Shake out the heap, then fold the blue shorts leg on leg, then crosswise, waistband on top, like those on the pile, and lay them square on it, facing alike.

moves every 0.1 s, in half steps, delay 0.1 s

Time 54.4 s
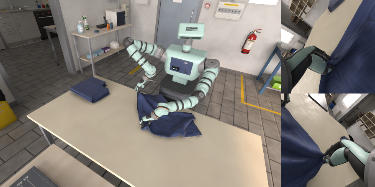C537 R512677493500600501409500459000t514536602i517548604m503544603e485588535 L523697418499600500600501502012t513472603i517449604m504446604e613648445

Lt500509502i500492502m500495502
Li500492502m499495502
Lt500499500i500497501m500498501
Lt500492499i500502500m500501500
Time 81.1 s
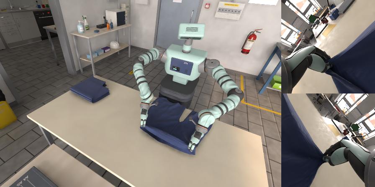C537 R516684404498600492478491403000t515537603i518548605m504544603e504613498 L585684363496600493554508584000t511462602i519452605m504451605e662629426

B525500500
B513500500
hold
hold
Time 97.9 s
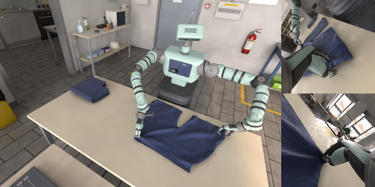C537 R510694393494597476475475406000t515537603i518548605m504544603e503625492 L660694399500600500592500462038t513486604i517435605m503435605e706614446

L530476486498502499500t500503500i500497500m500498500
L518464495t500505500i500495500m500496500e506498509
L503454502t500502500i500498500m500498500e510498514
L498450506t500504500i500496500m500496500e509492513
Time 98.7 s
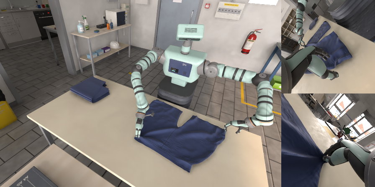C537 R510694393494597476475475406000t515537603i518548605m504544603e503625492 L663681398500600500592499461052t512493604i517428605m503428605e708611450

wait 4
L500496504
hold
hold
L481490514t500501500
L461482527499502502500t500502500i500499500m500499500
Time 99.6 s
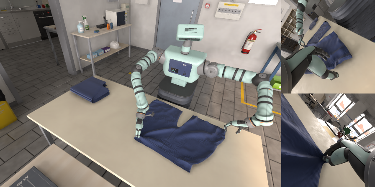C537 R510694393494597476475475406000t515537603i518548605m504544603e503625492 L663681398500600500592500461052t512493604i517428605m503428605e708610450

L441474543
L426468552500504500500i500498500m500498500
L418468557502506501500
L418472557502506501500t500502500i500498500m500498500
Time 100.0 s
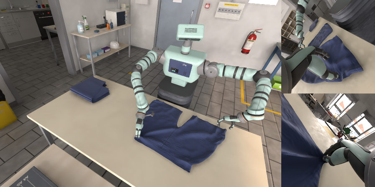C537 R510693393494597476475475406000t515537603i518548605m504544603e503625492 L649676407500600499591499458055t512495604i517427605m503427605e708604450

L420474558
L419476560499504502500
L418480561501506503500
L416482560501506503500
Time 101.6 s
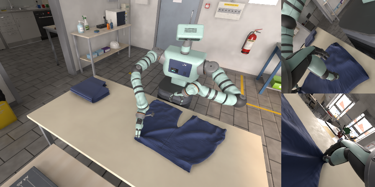C537 R510694393494597476475475406000t515537603i518548605m504544603e503625492 L577672460500600500584500445058t512496604i518425605m503426605e660639423

L425516566501504503500
L428518563499504502500
L442516553500504500500
L458512540e444526516
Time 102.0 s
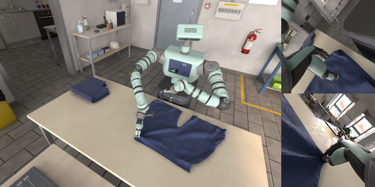C537 R510694393494597476475475406000t515537603i518548605m504544603e503625492 L560676474500600500582500443058t512496604i518425605m503426605e639644424

L479506522501502503500
hold
L502498501
L502498501500500500500
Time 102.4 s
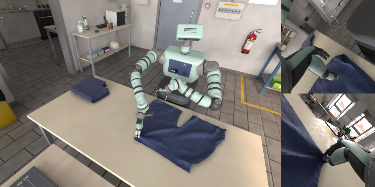C537 R510693393494597476475475406000t515537603i518548605m504544603e503625492 L556678477499600500581501442058t512496604i518425605m503426605e635647426

L499498502t500499500i500501500
L488500507
L478506512500498500500t500497500i500502500m500502500
L468514517500496500500t501494500i500504500
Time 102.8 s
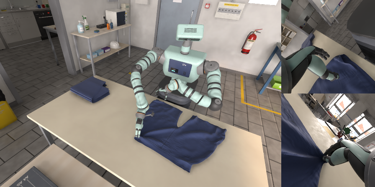C537 R510694393494597476475475406000t515537603i518548605m504544603e503625492 L554678478500600500581500442057t512496604i518426605m503426605e633648426

L462520523500496500500t500498500i500502500
L462528523498496499500t500495500i500504500m500502500
L465536521498494499500t500489499i500508500m500505500
L476542515500492500500t500499500i500501500m501500500
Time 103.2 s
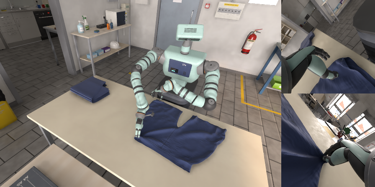C537 R510694393494597476475475406000t515537603i518548605m504544603e503625492 L546684482501600500583499444050t513491604i517430605m503428605e624652431

L486546510501494503500i500499500m500502500
L493538507499496502500i500497500
L500528504500496500500
L501514503
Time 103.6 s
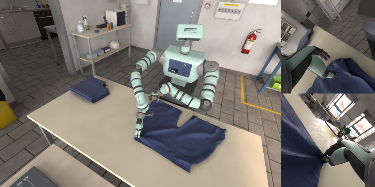C537 R510694393494597476475475406000t515537603i518548605m504544603e503625492 L543694484501600500585499448047t513490604i517431605m503430605e624658434

hold
hold
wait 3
L503498499
hold
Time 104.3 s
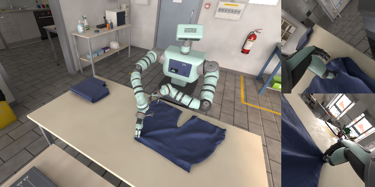C537 R510694393494597476475475406000t515537603i518548605m504544603e503625492 L543695484500600500586500449047t513491604i517431605m503430605e625659435

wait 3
L502498501
L502500501
hold
L501500503
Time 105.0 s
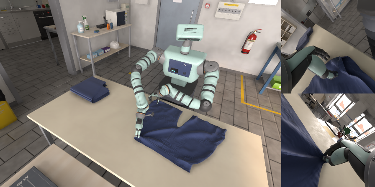C537 R510694393494597476475475406000t515537603i518548605m504544603e503625492 L543696484500600501586500449047t513491604i517431605m503430605e625659435

L499500502
L500502500
L502502501
L502502501t500497500i500501500
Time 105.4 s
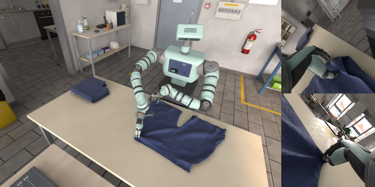C537 R510694393494597476475475406000t515537603i518548605m504544603e503625492 L543696484500600501586500449047t513491604i517431605m503430605e625659435

L502502501t501490499i500506500m500503500
Lt500497500i500502500m500501500
L501502503t501489499i500507500m500504500
Lt500499500i500502500m500502500
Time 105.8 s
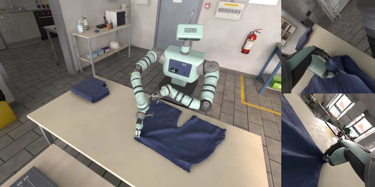C537 R510693393494597476475475406000t515537603i518548605m504544603e503625492 L543697484500600500586500449041t513486604i517434605m503432605e625659435

Lt500496500i500503500m500501500
Lt501489499i500507499m500504500
Lt501484497i500510498m500505499
Lt502476493i500515496m500509498
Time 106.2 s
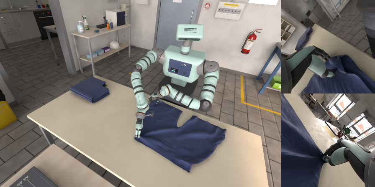C537 R510694393494597476475475406000t515537603i518548605m504544603e503625491 L543697484501600500586500449031t513481604i517440605m503435605e625659435

L502500501t502480494i500513497m500509498
hold
L501498503t500496500i500504500m500504500
L501500503t500501501i500502500
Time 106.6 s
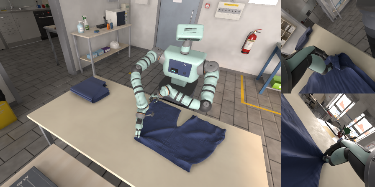C537 R510694393494597476475475406000t515537603i518548605m504544603e503625492 L543697484500600500586500449004t514464600i518451603m503445603e625660435

Lt499503502i500500501m500501501
L502500501t499504502
L502502501t499505502i500499501m500500501
Lt499505502
Lt499506502i500498501
L502502501i500497501
Lt499508503i500496501m500499501
Lt499510503i500494501m500498501
L502502501
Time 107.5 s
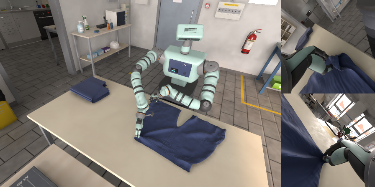C537 R510694393494597476475475406000t515537603i518548605m504544603e503625491 L543697484500600501586500449008t513468602i518449605m503445605e625660435

L502502501t500511502i500495500
Lt500511502i500497500
Lt500503501i500501500m500501500
L502502501t500495499i500506499m500503499
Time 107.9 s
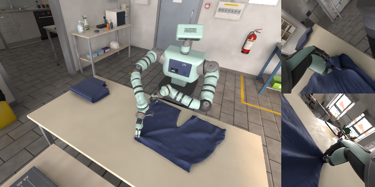C537 R510694393494597476475475406000t515537603i518548605m504544603e503625491 L543697484500600501586500449017t513473603i518443605m503444605e625659435

Lt501486496i500511497m500505498
L500500500t502480493i499514495m501507497
L500500500t503475488i499516493m501509496
Li499515494
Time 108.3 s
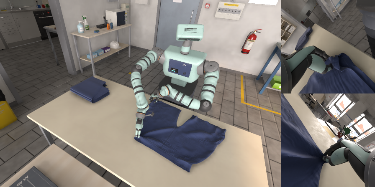C537 R510694393494597476475475406000t515537603i518548605m504544603e503625491 L543697484501600500586500449002t513464601i517451603m504449603e625660435

Lt503480490i500514494m500506498
L501500503t503482491i500513495
L501502503t502484493i500512496m500505499
Lt502488495i500510497m500504499
Lt501491497i500508498m500503500
Lt501494498i500506498m500502499
Lt502487494i500511496m500505498
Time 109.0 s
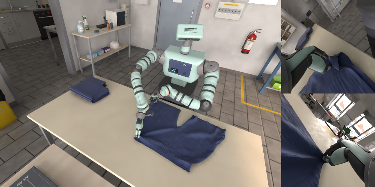C537 R510694393494597476475475406000t515537603i518548605m504544603e503625492 L543697484500600500586500449001t513464602i518451604m504450604e625660435

L502502501t502484493i500513495m500506498
Lt504475486i499519491m500509496
Lt504472483i498521489m500510495
Lt504471482i498522489
L501500503m501510495
hold
Lt505471481i499523488m501511495
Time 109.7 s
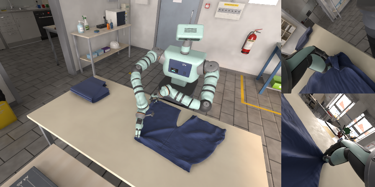C537 R510693393494597476475475406000t515537603i518548605m504544603e503625492 L543697484500600501586500449000t513464602i517451604m504451604e625660435

hold
hold
R503488502 L504486500499500502500t505470481
R503480502 L506470499
R504470500500502500500 L508452495501500503500i499524488
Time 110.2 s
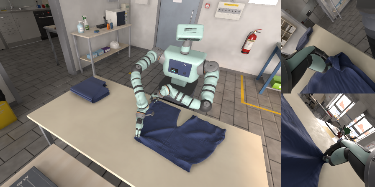C537 R510692393494597476475475406000t515537603i518548605m504544603e503624492 L544694483500600500586500449000t513464602i517451604m503452604e626658434

R507462500497504501500 L514438493502500504500
R508460498 L518434490502500504500
R510464499497502501500 L519436489501498506500m501511495
R511468498497502501500 L523438486501498506500
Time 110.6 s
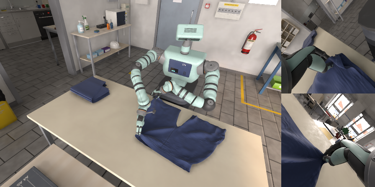C537 R512684392493596474473473407000t515537603i518548605m504544603e502619491 L547681481496600501586504449000t514464602i518451605m503452604e628650429

R511472498497502501500 L527440484504500505500
R512474496497502501500 L531442482504500505500
R512476496496502502500 L532444480502500504500t504469480e537474483
R512478496 L536448478502500504500e543478485
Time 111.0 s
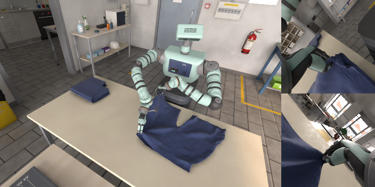C537 R514679391491596472472471409000t515537603i518548605m504544603e503616491 L553668476492600504586509450000t514464602i518451605m503453604e636643424

R511478498497502501500 L538450477504498505500
R511480498497502501500 L540454475504498505500
R512482496497502501500 L543456473504500505500i498524487
R512486496497502501500 L544460472504500505500
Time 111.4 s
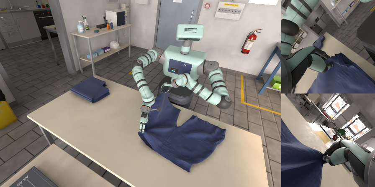C537 R516675389491595471471469409000t515537603i518548605m504544603e505614490 L562658470487599506586514451000t514464602i518451605m503453604e648637421

R512486496496502502500 L546462470504498505500
R512488496 L547464471504498505500
R512492496497500501500 L547468471502498504500
R509494497497500501500 L538474477502498504500
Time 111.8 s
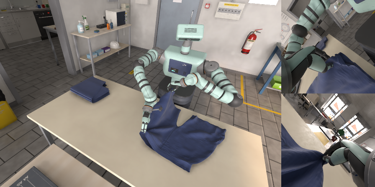C537 R519674387489594469470467410000t515537603i518548605m504544603e507614488 L573650463483598509586519453000t514464602i518451605m503453604e664632422

R506496499497500501500 L527482484502500504500
L512492493
R500496504 L502496501
hold
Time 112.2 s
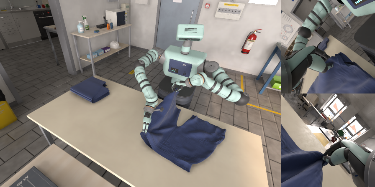C537 R520673387489594468470466411000t515537603i518548605m504544603e507614488 L576648461481598510586521453000t514464602i518451605m503453604e670631423

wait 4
L498498503
hold
hold
hold
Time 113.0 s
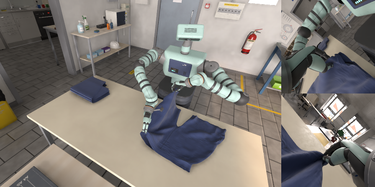C537 R520673387489594468470466411000t515537603i518548605m504544603e507614488 L576649461481598510586521453000t514464602i518451605m503453604e669631423

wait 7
B500502500
B500510500
B500523500
B500535500
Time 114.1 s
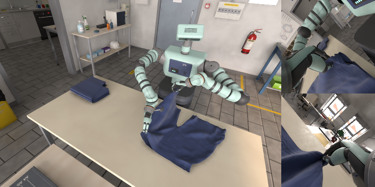C537 R522673385490594468470466411000t515537603i518548605m504544603e511614486 L578649459482598509586520453000t514464602i518451605m503453604e673631421

B500546500
B500554501
B500559501
B500561500
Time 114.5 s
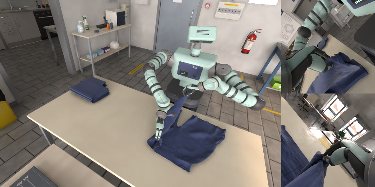C537 R544673373489594468471466411000t515537603i518548605m504544603e531614474 L600649447481598510586521453000t514464602i518451605m503453604e694631409

B500560500
B500554500
B500547500
B500537500
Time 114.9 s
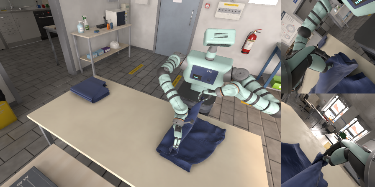C537 R566673360489594468470466411000t515537603i518548605m504544603e552614462 L622649434481598510586521453000t514464602i518451605m503453604e714631397

B500525500
Rm500490495 B500512501
hold
hold
